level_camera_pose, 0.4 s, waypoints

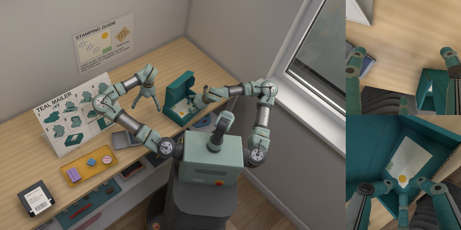R 263 1417 1148, -39 86 33, 66 51 -56, 24, tips 0 -20 146, 18 10 147, -17 10 146. L 6 1386 1127, 1 100 0, 6 0 100, 142, tips 0 82 147, 71 -41 147, -71 -41 147. Base. Camera 2360, 9 79 60, 99 -11 0
R566854537461586533566551444024t500500500i500500500m500500500 L502846532501600500506500600142t500500500i500500500m500500500 B500500500

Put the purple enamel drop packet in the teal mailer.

R570847533462586533566550444024i500500499 Lt500499500i499500500m500501500
